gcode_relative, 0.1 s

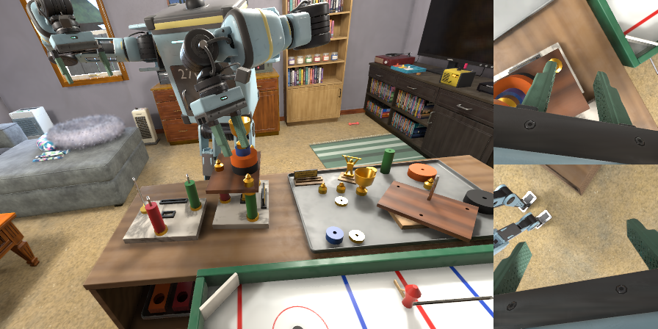R 362 -266 1200, 13 23 -97, 88 -47 1, 110. L 568 266 1062, 18 31 -93, 86 -51 0, 44. Base. Camera 1020 423 1301, -82 -25 -52, -23 97 -10

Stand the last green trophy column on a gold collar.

T2 G91 G1 X-5.2 Y22.2 Z-0.6 A-0.4 B0.4 C-0.7 S43.7
